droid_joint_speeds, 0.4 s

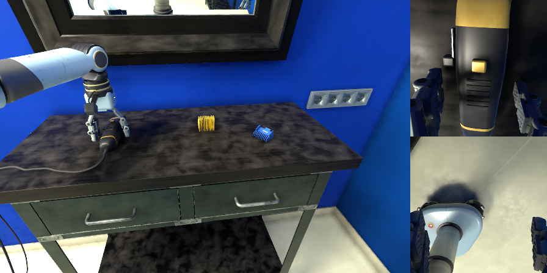R joints 30 0 86 0 -115 0, 515 -241 53, -1 0 -100, 0 -100 0, 104. L joints 15 51 70 50 -90 29, 404 618 18, 0 0 -100, 70 -71 0, 77. Torso joints 523. Camera 143 54 362, 67 51 -54, 60 -80 0

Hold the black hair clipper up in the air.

[0.00, 0.00, 0.00, 0.00, 0.00, 0.00, 0.00, 0.01, -0.03, -0.05, -0.03, 0.03, -0.03, 0.26, 0.000]
